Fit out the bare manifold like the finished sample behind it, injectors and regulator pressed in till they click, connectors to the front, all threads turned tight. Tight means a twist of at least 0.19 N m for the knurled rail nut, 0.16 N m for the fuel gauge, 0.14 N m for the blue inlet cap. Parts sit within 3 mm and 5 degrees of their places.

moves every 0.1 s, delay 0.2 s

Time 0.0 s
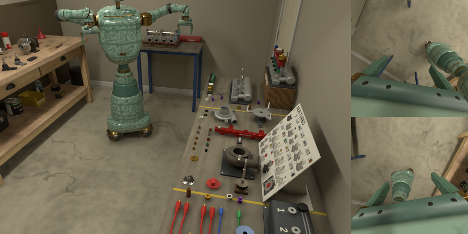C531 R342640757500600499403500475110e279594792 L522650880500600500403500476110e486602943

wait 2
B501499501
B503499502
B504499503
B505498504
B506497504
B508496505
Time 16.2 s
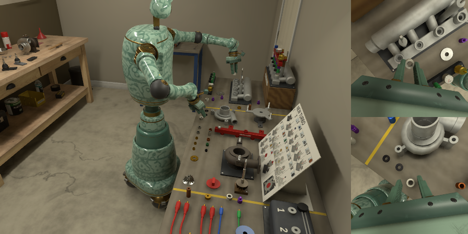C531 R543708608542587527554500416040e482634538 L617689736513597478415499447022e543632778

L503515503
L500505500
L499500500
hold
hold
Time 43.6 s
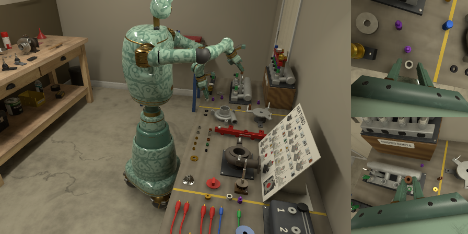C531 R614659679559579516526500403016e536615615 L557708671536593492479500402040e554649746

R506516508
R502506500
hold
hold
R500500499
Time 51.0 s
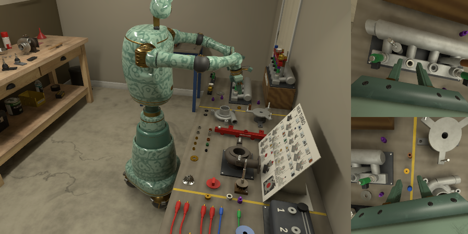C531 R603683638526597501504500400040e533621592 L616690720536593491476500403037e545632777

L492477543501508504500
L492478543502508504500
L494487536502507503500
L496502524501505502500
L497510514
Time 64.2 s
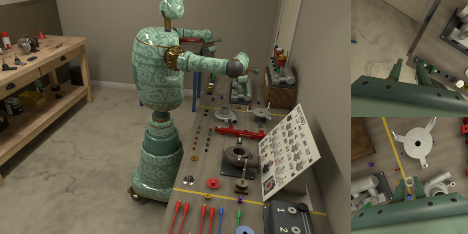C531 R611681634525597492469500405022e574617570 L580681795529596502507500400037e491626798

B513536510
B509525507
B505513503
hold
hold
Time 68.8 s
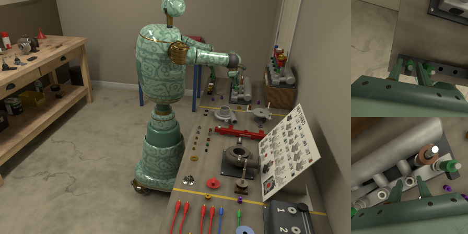C531 R611701698523597488454500411037e583631635 L580707769525597494478500402037e504641809

L500499499500500500500
hold
hold
R499497500500500500497 L500497500
R500486500 L500486500
R500473499 L500472499e501484504
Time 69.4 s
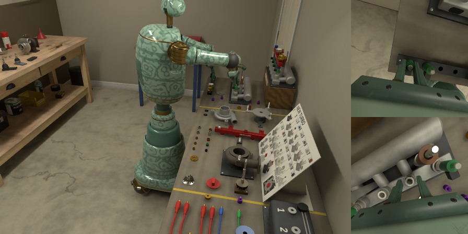C531 R611701698523597488454500411037e583631635 L580707769525597494478500403019e504641809

R499461499 L501461496
R499454497 L504457489
R497455488499497499500e503474485 L510468476
R495463476499495499500 L516482462
R493481463499492499500 L520491454
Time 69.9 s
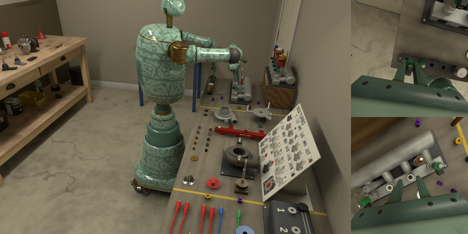C531 R611683697523597488454500411034e585618631 L582689766525597494478500402019e509633809

R492497455499490498500 L521493452
R493507451499489498500 L520494453
R495510451499489498500 L519494454
R500511452499489498500 L519494454
R506511453499489498500 L520493454
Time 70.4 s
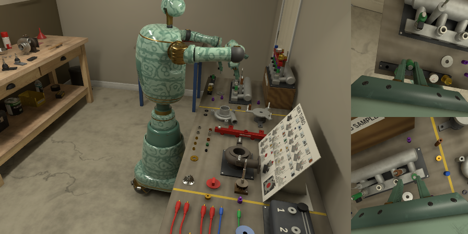C531 R608677675529595492470501405034e583615605 L592685741525597495478500403019e529632794

R513511453499489498500 L520494454
R518511455499489497500 L520494454
R522512457499489497500 L520494454
R523514461500490498500 L519495454
R520523467500492498500 L519499455
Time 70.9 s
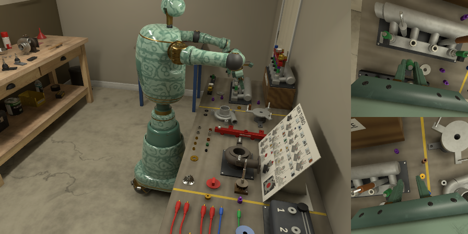C531 R614684650535594497491500400034e573617582 L603682716524597495478500403019e544630773

R515532474500493498500 L518505459
R509533485 L512515473
R503527494 L505521488
R500515500 L501515498
hold
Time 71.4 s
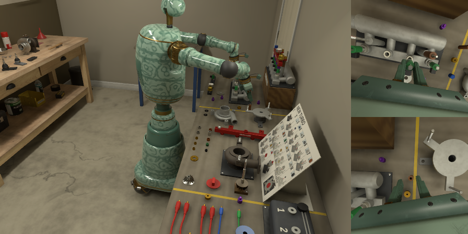C531 R623698636537593502503500400034e569624575 L611686696524597495478501403019e550633754

R499499500500499500500 L499500501
hold
hold
hold
hold
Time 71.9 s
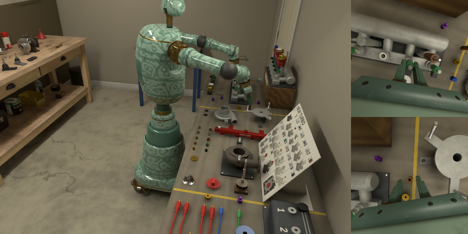C531 R622701636537593502504500400034e568625575 L612688696525597495478500403019e550633754

hold
hold
L499500501
hold
R499499501
hold
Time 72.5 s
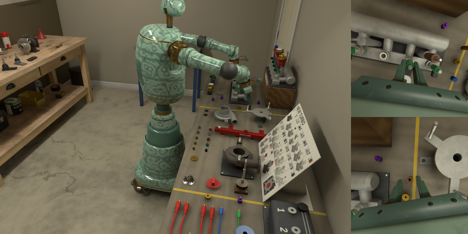C531 R622700636537593502504500400034e569625576 L611689696525597495478500403019e550634754

R500499500 L499500500
L497503501
L497507501
L498511500
L499513500
L500514500
L500514500
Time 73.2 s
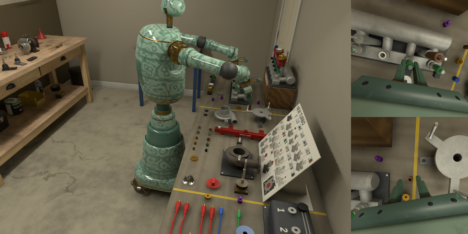C531 R622700636537593502504500400034e569625576 L611692696525597495478500403019e549636755

L500514500
L501516500
L501517500500500500500
L500514500
L500509500
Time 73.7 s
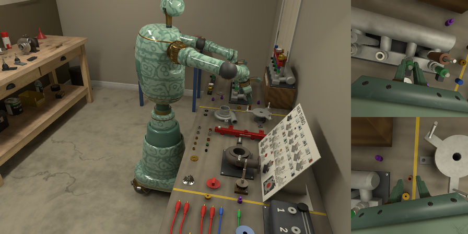C531 R622700636538593502504500400034e569625576 L611695696526596494478500403019e549638754

L499504500
L499499500
L499497500
L499496500
hold
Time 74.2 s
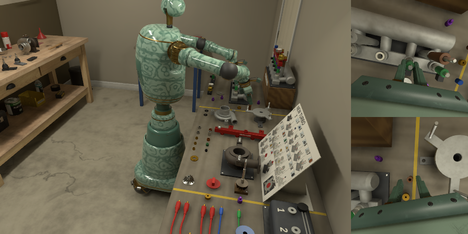C531 R623701636537593502504500400034e569625576 L611695696526596494478500403019e549638755

hold
R499509500 L499496500500500501514
R500518500
R500520500
R500518500500501499500
R500511500
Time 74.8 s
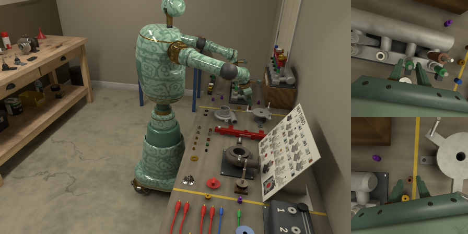C531 R623705636537593502504500400034e569627577 L611694696526596494478500403033e549637755

hold
R499500500
R499500500500500500466 L499500500
hold
hold
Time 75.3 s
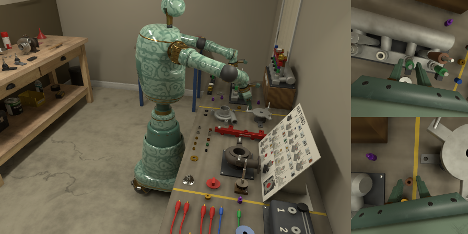C531 R623709636538593501503500400034e569629578 L611694696525597494478500403033e549637755

hold
R499497500 L498498500
R500484500 L493490502
R500470501 L484483504500500500503
R499457504 L468484507
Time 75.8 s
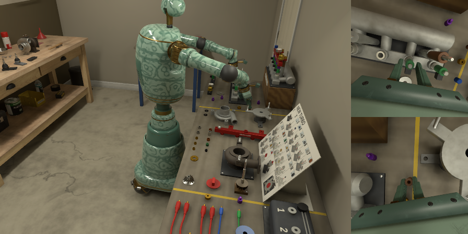C531 R623707636538593501503500400017e569628577 L610692697525597494478500403033e549636756

R499452509 L454489510
R501456522 L448491512
R502465537 L447492512
R502475546 L448492512
R502480549 L448492512
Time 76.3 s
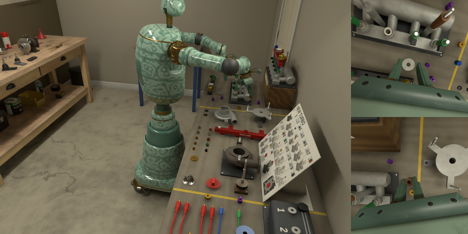C531 R623685645538593501503500400017e572618581 L587686702526596494478500403036e544632773

R502482550 L447492512
R502482551 L448493511
R501482551 L458498509
R502482551 L471502507
R502482550 L485503503
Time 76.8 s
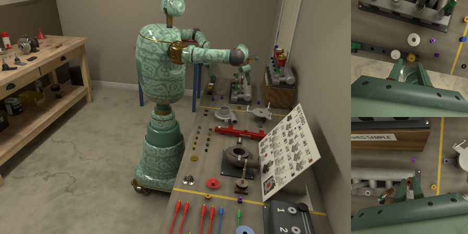C531 R624675673537593501503500400017e583613604 L561683708526596494478500403036e539626784

R502482550
R502482550e501494548 L498500500
R502481550e498496550 L499499500
R501482551
R501482551500499499500
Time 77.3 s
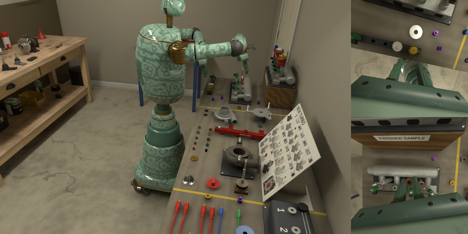C531 R626665700537593501503500400017e584609631 L557683709526597494478500403036e538626785

R502485551
R502491548
R502506533
R501519516
R501516504
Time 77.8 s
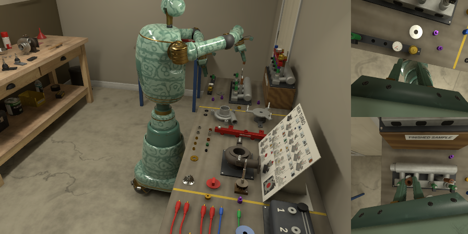C531 R626661726537593501504499400017e576609659 L557683709525597494478500403036e538626785

hold
hold
hold
R499505500
R499511499
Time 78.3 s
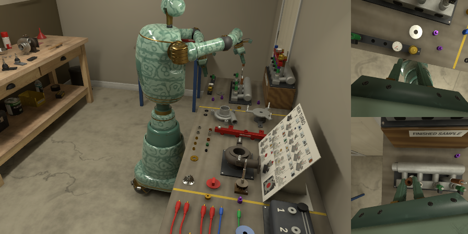C531 R626665727538593501504500400017e576611660 L557683709525597494478500403036e538626785

R499512499
R499512500
R499516500
R500520500
R500523500
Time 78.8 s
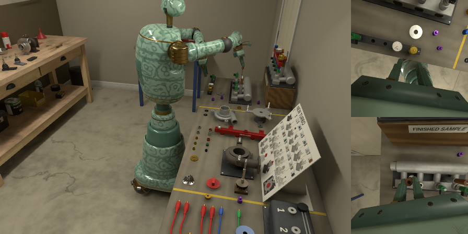C531 R626672727538593501504500400017e576615660 L557683709525597494478500403036e538626785

R499524500
R500519500
R500513500
R499507500
hold
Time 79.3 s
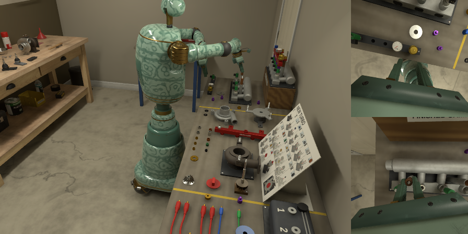C531 R626683727538593501504500400017e575622661 L557683709525597494478500403036e538626785

hold
R500500500500500500514
hold
R500499499
hold
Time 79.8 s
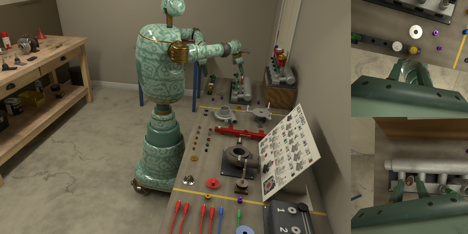C531 R626684727538593501504500400031e575622661 L557683709525597494478500403036e538626785

hold
hold
R499497500500500500505
R500485500
R500471500e502487497
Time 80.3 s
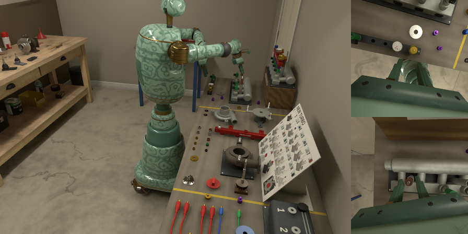C531 R626683727538593501504500400036e575622661 L557683709525597494478500403036e538626785

R498459497
R497455492500500501500
R494467476500500502500
R489484461500500504500
R487497451500500504500
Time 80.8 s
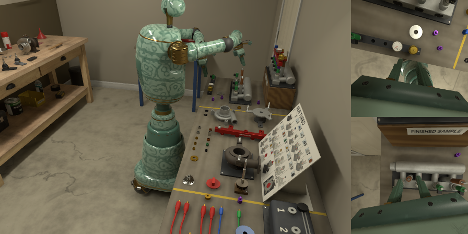C531 R625664722537593501504500400036e579610653 L557683709525597494478500403036e538626785

R486504449500501504500
R486508449499501505500
R486508450499500505500e504504449 L500500499
R485509449499500505500e501506449 L506501492
R485509448499500505500 L514504484
